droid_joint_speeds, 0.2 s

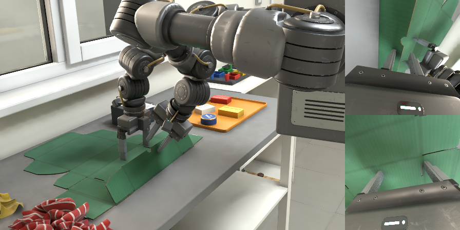R joints 89 -4 -121 56 -62 13 -21, 617 -54 15, 6 -1 -100, -7 -100 0, 109. L joints 97 -10 -122 105 -70 -35 113, 515 -12 72, 59 -4 -80, 80 -5 60, 35. Torso joints 775. Base. Camera -43 932 547, 44 -83 -34, -89 -45 -4

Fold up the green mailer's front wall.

[0.00, 0.00, 0.00, 0.00, 0.00, 0.00, 0.00, 0.00, -0.12, 0.07, -0.03, -0.33, 0.25, 0.10, -0.45, 0.68, 0.000, 0.000, 0.000, 0.00]
